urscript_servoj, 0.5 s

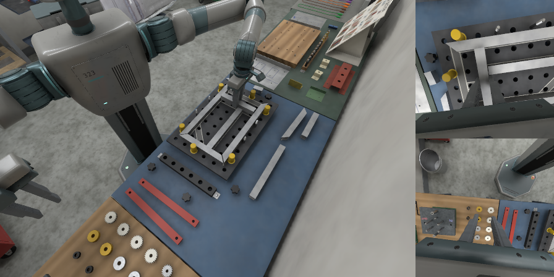R joints 107 63 -77 128 -66 106 -124, 425 -314 257, 0 0 -100, -24 97 0, 38. L joints 107 89 -107 141 90 -89 -110, 346 419 76, 0 0 -100, 30 -95 0, 25. Torso joints 671. Base. Camera 771 -50 755, -44 30 -85, 60 80 -2
servoj([1.8704, 1.0927, -1.3523, 2.2335, -1.1518, 1.8505, -2.1684]) # right
rq_move(180) # right
servoj([1.8627, 1.5471, -1.8684, 2.4663, 1.5717, -1.5573, -1.9178]) # left
rq_move(206) # left
set_torso([0.671])
set_base([0.000, 0.000, 0.0000])

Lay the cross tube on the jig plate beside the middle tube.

servoj([1.8293, 1.5431, -1.8876, 2.4677, 1.5303, -1.5241, -1.9120]) # left
rq_move(230) # left
set_base([0.000, 0.000, -0.0003])
